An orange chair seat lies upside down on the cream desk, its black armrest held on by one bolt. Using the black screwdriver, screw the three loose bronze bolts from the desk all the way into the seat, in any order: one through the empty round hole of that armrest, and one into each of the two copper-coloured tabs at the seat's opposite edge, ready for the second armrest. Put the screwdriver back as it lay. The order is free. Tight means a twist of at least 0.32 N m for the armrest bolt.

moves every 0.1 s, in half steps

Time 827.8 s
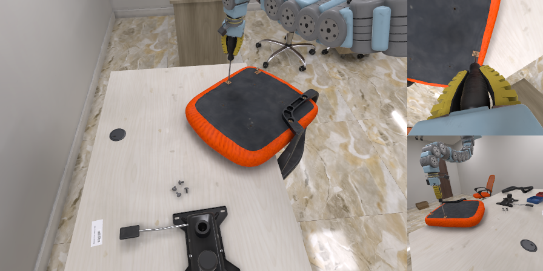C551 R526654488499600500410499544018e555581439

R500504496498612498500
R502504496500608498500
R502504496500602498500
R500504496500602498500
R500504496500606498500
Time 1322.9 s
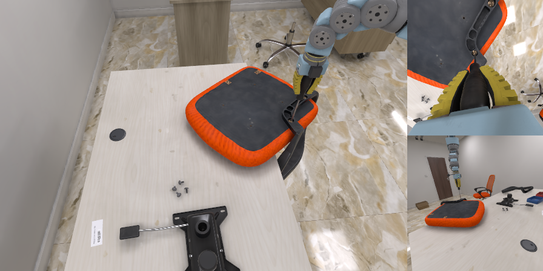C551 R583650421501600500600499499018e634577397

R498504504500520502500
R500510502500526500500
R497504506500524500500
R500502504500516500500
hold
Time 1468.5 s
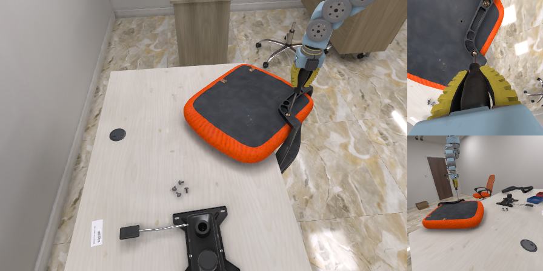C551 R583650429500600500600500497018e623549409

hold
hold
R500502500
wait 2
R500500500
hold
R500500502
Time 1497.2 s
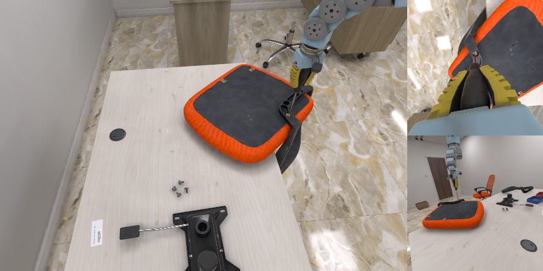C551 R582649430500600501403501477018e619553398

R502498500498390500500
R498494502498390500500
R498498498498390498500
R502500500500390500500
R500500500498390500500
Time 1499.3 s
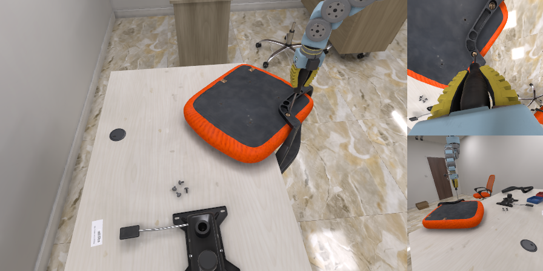C551 R583650430500600500600500509018e624551409

R500502502
hold
hold
R500502502
R500502504
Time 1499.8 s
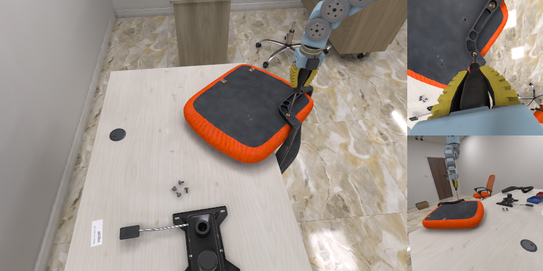C551 R583650430501600499600499509018e624551410

R504502502502500502500
R504502502
hold
R500502502
hold
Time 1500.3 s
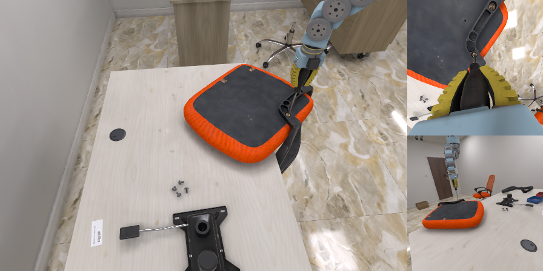C551 R583650430500600500600500509018e624550410

hold
hold
R500500498
R500498496
R498498496
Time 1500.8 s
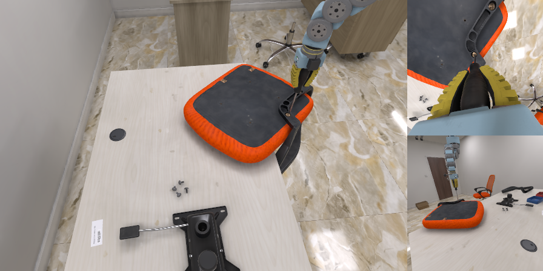C551 R583650430500600500600500509018e624550409

R498500496
hold
R500502498
R500502500
R500502502
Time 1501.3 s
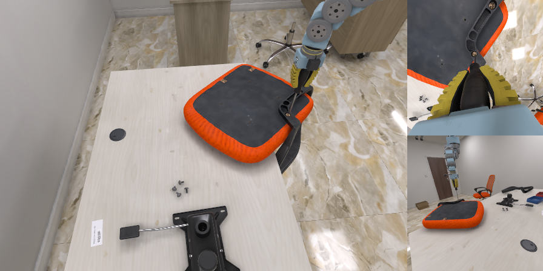C551 R583650429500600500600500509018e624550409

hold
R500502502
R500502502
hold
R500502504
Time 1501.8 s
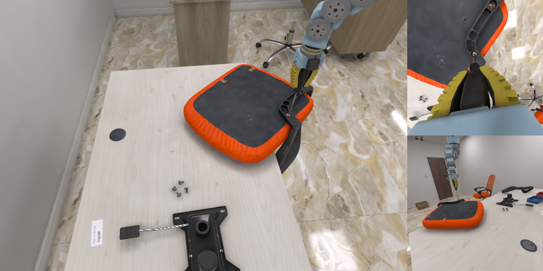C551 R583650430500600500600500509018e624550410

hold
hold
hold
R502500500
R502498498
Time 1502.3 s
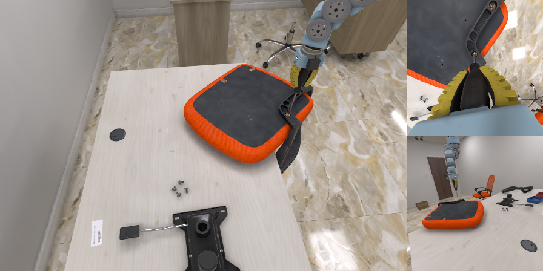C551 R583650430500600500600500509018e624550410

R500498496
R498500496
hold
R500502500
hold
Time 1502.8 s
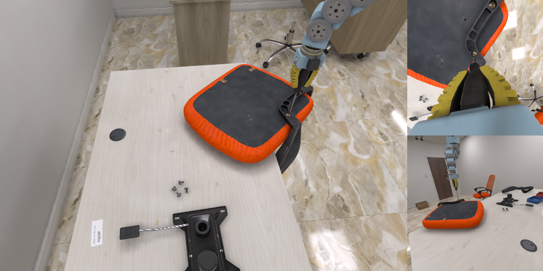C551 R583650429500600500600500509018e624550409

R500502502
hold
hold
R500502502
R502502504
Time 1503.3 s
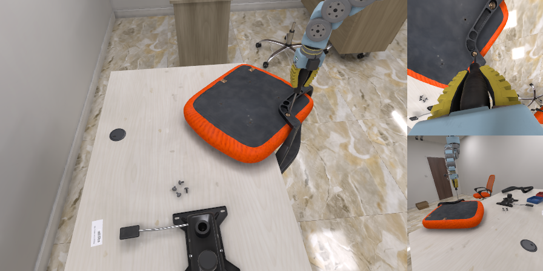C551 R583650430500600500600500509018e624551409

hold
hold
R500502504
hold
hold
hold
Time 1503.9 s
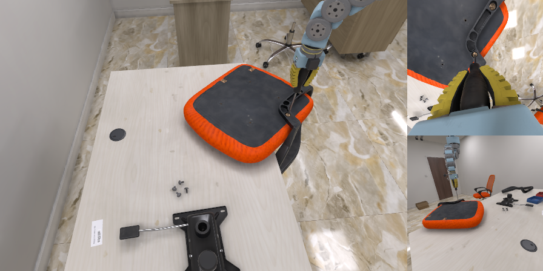C551 R583650430500600500600500509018e624551410

R502500500
R502498498
R502498496
R497500494
hold
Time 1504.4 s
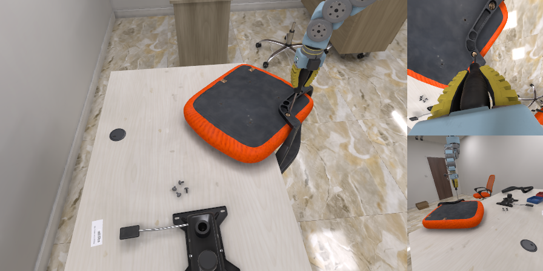C551 R583650429500600500600500509018e624550409

R500502500
R500502502
hold
R500502502
hold
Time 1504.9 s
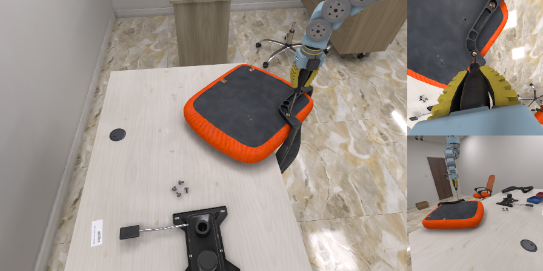C551 R583650429500600500600500509018e624550409

R500502504
hold
hold
R502502502
hold
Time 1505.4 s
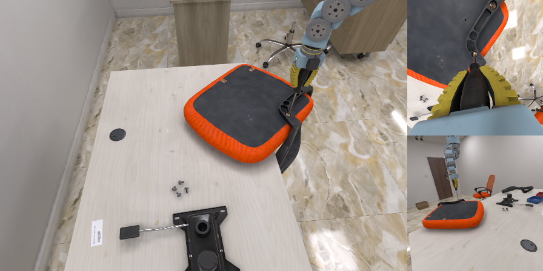C551 R583650430500600500600500509018e624550410

R502502504
hold
hold
hold
R500502496
R499502494
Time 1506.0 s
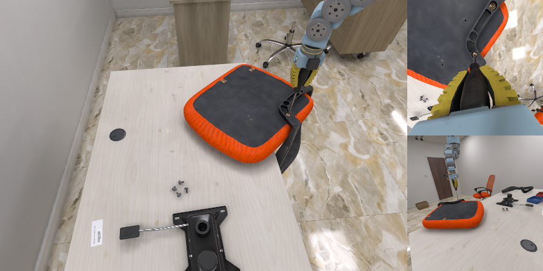C551 R583650430500600500600500509018e624550410

R499502494
hold
hold
R500502496
hold
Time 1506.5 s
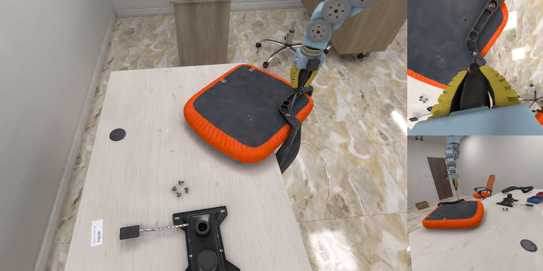C551 R583650429500600501600500509018e623550409

hold
hold
R500502500
R500502504
hold
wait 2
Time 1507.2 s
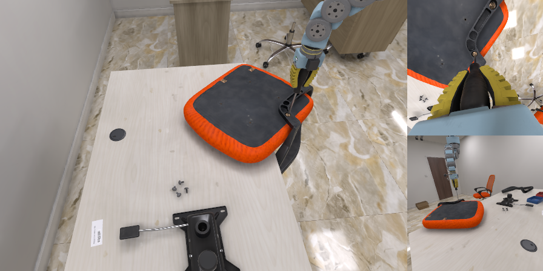C551 R583650430500600500600500509018e624551409

R500502502
hold
hold
hold
hold
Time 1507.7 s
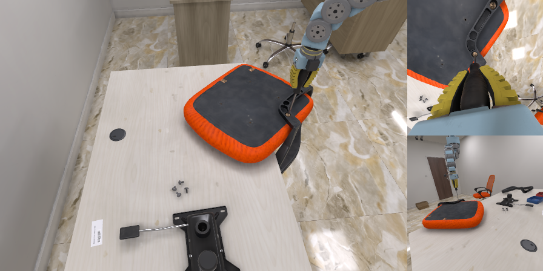C551 R583650430500600500600500509018e624551409

hold
hold
hold
R500500502
hold
hold
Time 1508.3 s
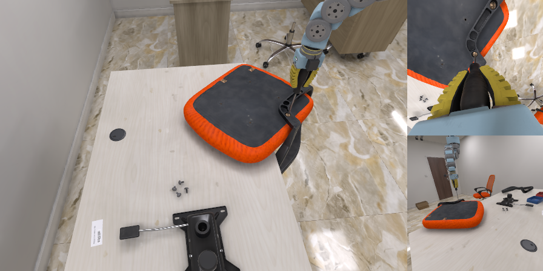C551 R583650430500600500600500509018e624551410

hold
R500498502
hold
hold
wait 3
R500498504
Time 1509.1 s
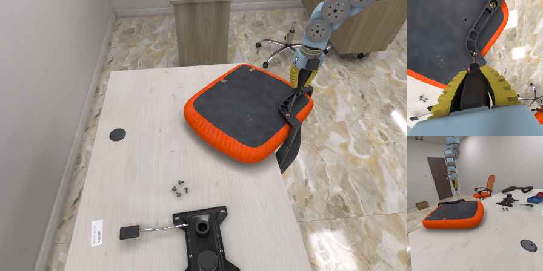C551 R583650430500600500600500509018e624551410

hold
hold
hold
R500502502
R500504502502508500500
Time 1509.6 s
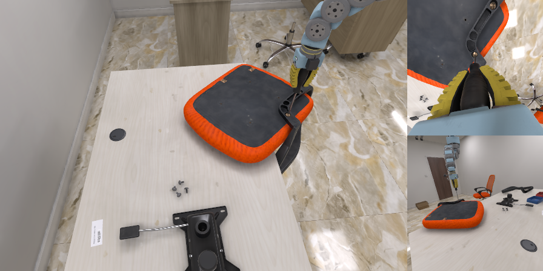C551 R583651430500600499600500508018e624552410

R500504502502548500500
R500500498504592500500
R500500498504610500500
R498500500502608500500
R498500500502582500500
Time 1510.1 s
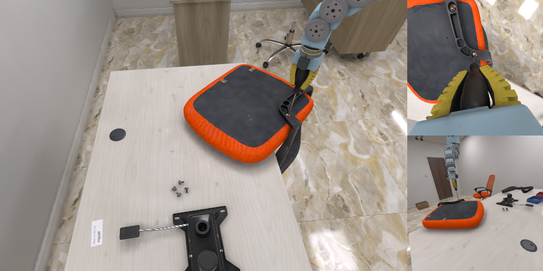C551 R583651430500600499572499430018e621550408

R498500498504552500500
R498500500502540500500
R498500500502538500500
R500500500502538502500
R500500500502544502500
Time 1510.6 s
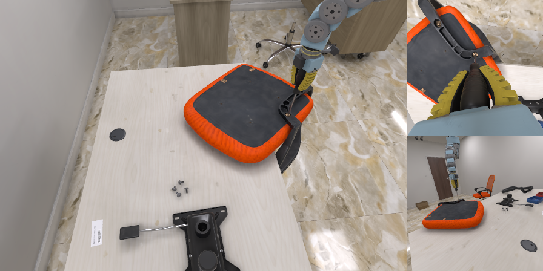C551 R583651430500600500539500408018e620549406

R500500502500570502500
R496500500502598500500
R496500500502612500500
R500502500502614502500
R502502500502614504500
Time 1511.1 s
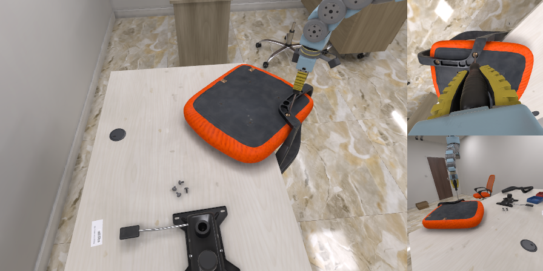C551 R583651430500600499446500416018e619551404

R500502502502614502500
R498502502502614500500
R498502502502614500500
R498502502502612500500
R502502502502608502500
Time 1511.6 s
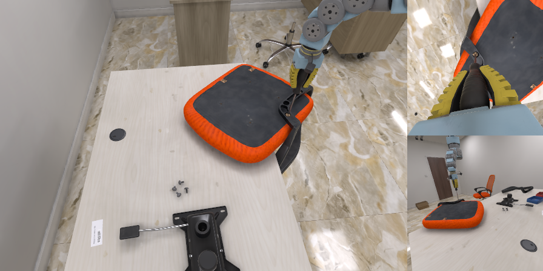C551 R582651430501600499400500498018e620557398

R502502502502608502500
R498502500502608500500
R496502500502610498500
R498502500502610500500
R500502500502608502500
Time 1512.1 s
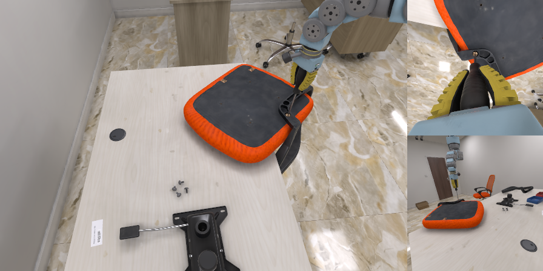C551 R583651430500600500458500591018e621563395

R500502500502608502500
R498502502500580500500
R498502504500534500500
hold
hold
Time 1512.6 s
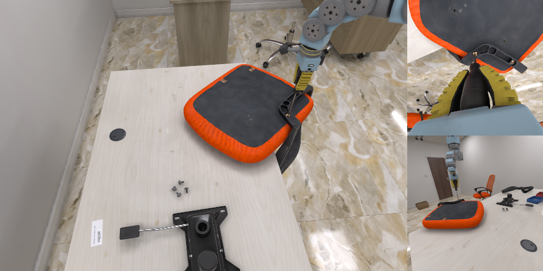C551 R583651430500600499503501600018e622563395

hold
R498498498504486500500
R498492500502476500500
R498490500502482500500
R498492502500486500500
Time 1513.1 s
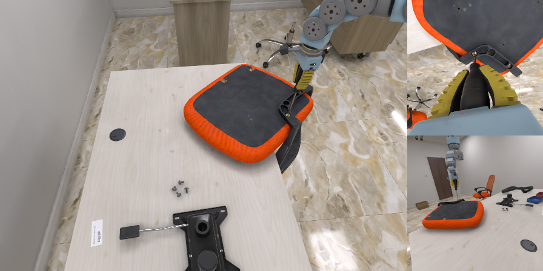C551 R583650430500600500490500600018e621562394

R500496498500454500500
R500498500500414500500
R498498498500398500500
R498498498500396500500e496482504
R500498498500394500500
